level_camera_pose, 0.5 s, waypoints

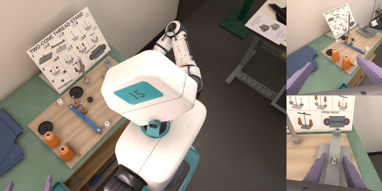R -132 1258 829, -42 66 62, 82 0 57, 48. L -404 1017 195, -13 54 83, 99 -1 15, 128. Base. Camera 1334, 1 88 48, 100 -1 0
R467814457458566562582500557048 L399754299487554583599499515128 B500500500

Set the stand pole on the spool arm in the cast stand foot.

R468809453459568560583500556048
